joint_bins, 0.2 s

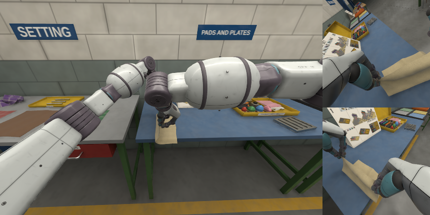R joints 139 31 -99 118 73 -94 165, 702 0 970, 29 40 -87, 37 -89 -28, 0, tips 15 54 152, 29 55 152, 5 67 156. L joints 116 13 -56 54 85 -88 -48, 928 -3 977, 3 12 -99, -10 99 11, 0, tips 20 -51 154, 31 -63 155, 6 -64 155. Torso joints 323. Base. Camera 258 0 1299, 88 0 -48, 0 -100 0

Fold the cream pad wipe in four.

125 137 127 131 126 135 125 0 128 128 128 128 128 128 128 128 128 131 120 122 120 123 125 127 0 128 128 128 128 128 128 128 128 128 128 128 128 128
